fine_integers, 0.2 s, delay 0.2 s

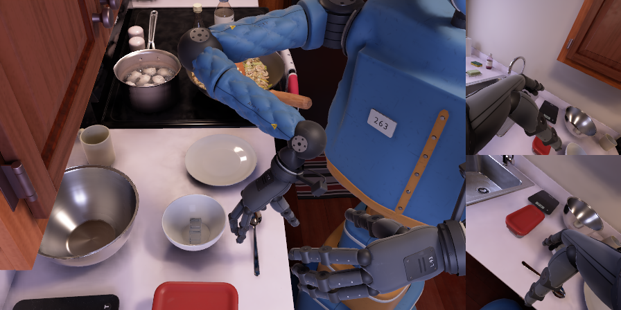R 418 -111 136, -6 19 -98, 79 -59 -16, 96, tips 17 -13 122, 29 106 123, 6 107 125, -13 40 67. L 529 76 406, 2 -87 -49, -100 2 -9, 96, tips 17 13 122, 29 -106 124, 6 -107 125, -18 -107 121. Camera 864 223 909, -51 -49 -71, -70 72 0
41813,-11059,13581,-26436,-13044,-479,9600,1684,-1294,12185,2906,10599,12348,560,10703,12460,-1308,4001,6669,52911,7645,40586,15317,-16492,9923,9600,1684,1261,12197,2905,-10594,12350,560,-10686,12460,-1799,-10704,12098

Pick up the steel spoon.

40177,-14267,13589,-28686,-12385,1355,9600,1682,-1267,12194,2905,10594,12350,560,10697,12462,-1289,3995,6705,52893,7614,40594,15312,-16498,9930,9600,1683,1261,12197,2905,-10594,12350,560,-10685,12460,-1799,-10704,12098
